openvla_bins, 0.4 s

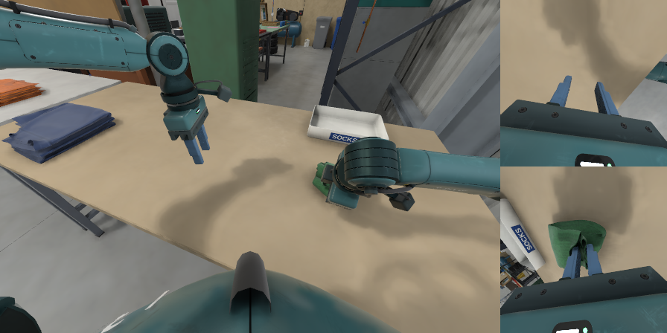R 218 52 442, 23 27 94, -35 92 -18, 13. L -120 -36 432, 10 74 67, -10 68 -73, 45. Base. Head 0 43. Camera 378, 0 -73 -68

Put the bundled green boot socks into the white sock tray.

124 124 112 111 121 135 31 128 128 128 128 128 128 104 128 128 128 128 128
